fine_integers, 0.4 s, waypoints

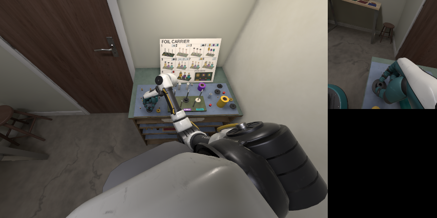R 441 -111 58, -30 24 -93, 62 78 0, 6, tips 15 32 124, 16 61 125, 7 44 64, -10 41 58, -21 41 53. Base. Camera 58 -32 672, 47 -22 -86, -42 -91 0
44137,-11073,5794,-9149,-26142,-1815,558,1485,3182,12396,1564,6075,12502,676,4406,6449,-954,4087,5801,-2130,4068,5263,0,0,0

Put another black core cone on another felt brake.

44203,-14914,12038,-9847,-25922,-1959,0,1578,3857,12206,1646,5562,12353,665,4399,6520,-1008,4145,5747,-2107,4108,5227,-4,-9,1
